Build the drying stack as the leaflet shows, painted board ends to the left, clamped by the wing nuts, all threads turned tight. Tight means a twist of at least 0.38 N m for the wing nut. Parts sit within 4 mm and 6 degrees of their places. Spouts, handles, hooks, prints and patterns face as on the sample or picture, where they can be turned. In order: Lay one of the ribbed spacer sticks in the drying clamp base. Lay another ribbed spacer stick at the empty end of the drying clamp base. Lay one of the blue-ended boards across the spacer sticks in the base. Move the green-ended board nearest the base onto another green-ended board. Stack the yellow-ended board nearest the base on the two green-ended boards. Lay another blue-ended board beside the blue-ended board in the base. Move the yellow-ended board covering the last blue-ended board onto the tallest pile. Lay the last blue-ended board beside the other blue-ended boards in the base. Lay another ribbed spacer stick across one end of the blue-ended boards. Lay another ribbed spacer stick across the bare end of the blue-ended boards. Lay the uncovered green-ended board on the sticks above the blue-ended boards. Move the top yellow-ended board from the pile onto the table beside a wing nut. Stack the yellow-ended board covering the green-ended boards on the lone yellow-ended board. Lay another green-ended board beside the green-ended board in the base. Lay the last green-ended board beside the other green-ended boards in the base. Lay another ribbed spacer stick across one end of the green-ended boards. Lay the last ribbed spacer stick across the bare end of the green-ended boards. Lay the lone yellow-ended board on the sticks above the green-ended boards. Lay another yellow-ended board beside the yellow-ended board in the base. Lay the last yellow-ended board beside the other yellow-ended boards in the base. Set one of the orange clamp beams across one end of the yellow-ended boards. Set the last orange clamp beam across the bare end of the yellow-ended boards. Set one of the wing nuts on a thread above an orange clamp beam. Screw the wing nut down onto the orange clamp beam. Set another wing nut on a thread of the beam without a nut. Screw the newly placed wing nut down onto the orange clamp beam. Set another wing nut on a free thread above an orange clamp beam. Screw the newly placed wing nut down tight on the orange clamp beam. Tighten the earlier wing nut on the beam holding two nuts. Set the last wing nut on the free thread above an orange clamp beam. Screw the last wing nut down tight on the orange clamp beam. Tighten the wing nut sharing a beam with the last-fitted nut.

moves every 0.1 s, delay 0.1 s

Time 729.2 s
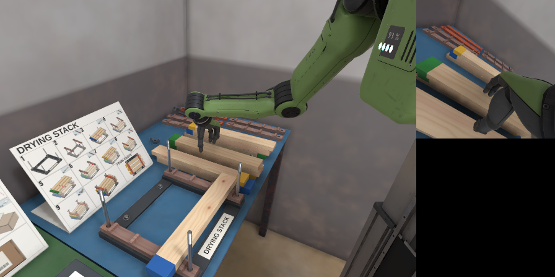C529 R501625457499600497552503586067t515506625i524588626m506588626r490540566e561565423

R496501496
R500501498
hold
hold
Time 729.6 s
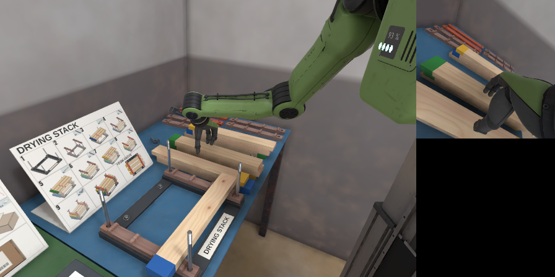C529 R499626455498600496552505585067t515506625i524588626m506588626r490540566e559565422

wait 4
B500500504
B500500515
B499500526
R499499499 B499500525
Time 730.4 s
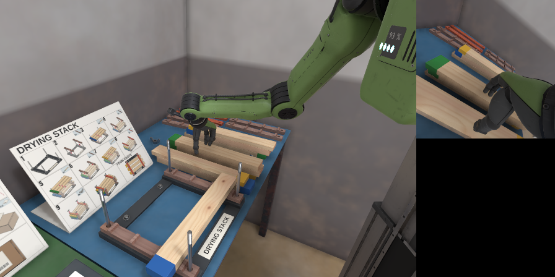C529 R496626453498600496550505587067t515506625i524588626m506588626r490540566e558565421

hold
hold
hold
R500501501
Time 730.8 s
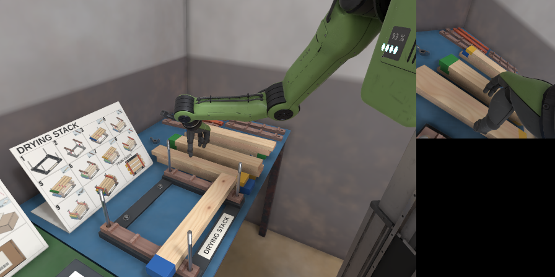C529 R492625449498600496547505588067t515506625i524588626m506588626r490540566e554565419

hold
hold
hold
hold
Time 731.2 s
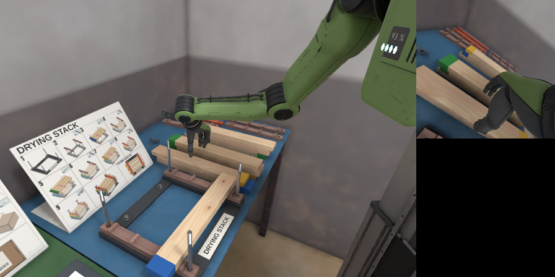C529 R492626450498600496547505588067t515506625i524588626m506588626r490540566e554565419

R501511500499500501500
R501521499498500502500t500502500i500499500m500498500
R501522499t501507500i500497500m500496499r500500498
R500518499498500501500t500501500i500499500m500499500r500500501
